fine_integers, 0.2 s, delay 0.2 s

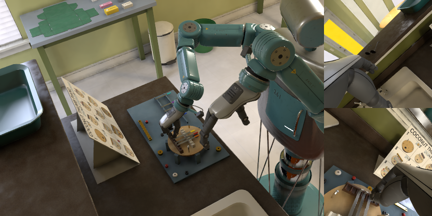R 545 -163 113, -1 1 -100, 98 -22 -1, 0, tips 15 38 125, 18 49 125, 7 45 63. L 564 240 525, 0 0 -100, -100 0 0, 96, tips 15 12 123, 21 -106 124, 4 -106 125. Base. Camera 876 701 1137, -25 -69 -68, -89 44 -13
54520,-16348,11303,-24391,-19578,-45,0,1537,3772,12457,1762,4883,12477,670,4534,6279,56376,23995,52457,22194,-22204,-8,9600,1519,1197,12310,2118,-10565,12424,410,-10619,12530,0,0,0

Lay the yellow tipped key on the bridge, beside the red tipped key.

54570,-16339,10650,-24169,-19846,-45,0,1784,5055,12050,1823,4465,12268,672,4547,6283,56399,23982,52455,22194,-22204,-7,9600,1519,1197,12310,2118,-10565,12424,410,-10619,12530,-14,-17,1
